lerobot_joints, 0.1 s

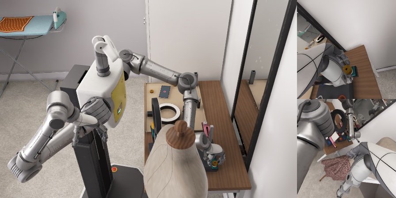R joints 125 146 -66 126 -46 113 158, 130 -428 570, -3 -23 -97, 76 63 -17, 104, tips 9 -10 133, 25 112 135, 7 113 135, -11 113 131. L joints 84 8 -95 79 55 -87 126, 663 -120 155, -2 -2 -100, -86 -51 2, 33, tips 15 -26 134, 26 -75 135, 7 -76 135, -11 -45 67. Torso joints 796. Base. Camera 588 -1190 1515, -19 73 -65, 98 22 -4
{"right_j1.pos": 124.7, "right_j2.pos": 146.5, "right_j3.pos": -66.0, "right_j4.pos": 125.6, "right_j5.pos": -46.4, "right_j6.pos": 113.1, "right_j7.pos": 158.4, "right_grip.pos": 100, "right_thumb_x.pos": 8.8, "right_thumb_y.pos": -10.0, "right_thumb_z.pos": 133.0, "right_index_x.pos": 24.9, "right_index_y.pos": 112.3, "right_index_z.pos": 134.9, "right_middle_x.pos": 6.5, "right_middle_y.pos": 112.7, "right_middle_z.pos": 135.3, "right_ring_x.pos": -11.4, "right_ring_y.pos": 113.1, "right_ring_z.pos": 131.3, "left_j1.pos": 84.2, "left_j2.pos": 8.3, "left_j3.pos": -94.6, "left_j4.pos": 78.6, "left_j5.pos": 54.5, "left_j6.pos": -87.0, "left_j7.pos": 125.9, "left_grip.pos": 32, "left_thumb_x.pos": 14.6, "left_thumb_y.pos": -26.3, "left_thumb_z.pos": 134.2, "left_index_x.pos": 25.7, "left_index_y.pos": -75.2, "left_index_z.pos": 135.0, "left_middle_x.pos": 7.0, "left_middle_y.pos": -76.1, "left_middle_z.pos": 135.1, "left_ring_x.pos": -10.8, "left_ring_y.pos": -45.0, "left_ring_z.pos": 67.1, "t1.pos": 795.7, "forward.pos": 0.0, "left.pos": 0.0, "turn_left.pos": 0.0}

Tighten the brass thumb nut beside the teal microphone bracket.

{"right_j1.pos": 124.7, "right_j2.pos": 146.3, "right_j3.pos": -65.8, "right_j4.pos": 125.5, "right_j5.pos": -46.2, "right_j6.pos": 113.1, "right_j7.pos": 158.6, "right_grip.pos": 100, "right_thumb_x.pos": 8.8, "right_thumb_y.pos": -9.9, "right_thumb_z.pos": 133.1, "right_index_x.pos": 24.9, "right_index_y.pos": 112.2, "right_index_z.pos": 134.9, "right_middle_x.pos": 6.5, "right_middle_y.pos": 112.7, "right_middle_z.pos": 135.4, "right_ring_x.pos": -11.4, "right_ring_y.pos": 113.0, "right_ring_z.pos": 131.4, "left_j1.pos": 84.7, "left_j2.pos": -0.1, "left_j3.pos": -91.7, "left_j4.pos": 63.7, "left_j5.pos": 64.3, "left_j6.pos": -97.7, "left_j7.pos": 138.5, "left_grip.pos": 29, "left_thumb_x.pos": 15.6, "left_thumb_y.pos": -29.3, "left_thumb_z.pos": 134.2, "left_index_x.pos": 25.7, "left_index_y.pos": -73.2, "left_index_z.pos": 135.0, "left_middle_x.pos": 7.0, "left_middle_y.pos": -74.1, "left_middle_z.pos": 135.1, "left_ring_x.pos": -10.8, "left_ring_y.pos": -43.0, "left_ring_z.pos": 71.1, "t1.pos": 794.5, "forward.pos": 0.0, "left.pos": -0.1, "turn_left.pos": 0.0}
